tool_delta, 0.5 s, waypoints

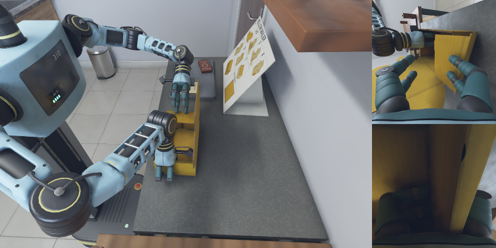R -85 640 370, -1 98 -19, -11 -19 -98, 4, tips 19 -9 105, 19 11 107, -19 11 107, -19 -9 104. L -41 520 585, -7 48 -87, 5 88 48, 63, tips 19 35 130, 19 -44 131, -19 -44 131, -19 35 131. Base. Camera 1494, -3 72 69, 100 4 0

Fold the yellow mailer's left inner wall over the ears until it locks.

R501500504500500500496t500504498i500491493m500491493r500506498 L499480523497501498537t499538493i500500500m500500500r500539493 B500500500
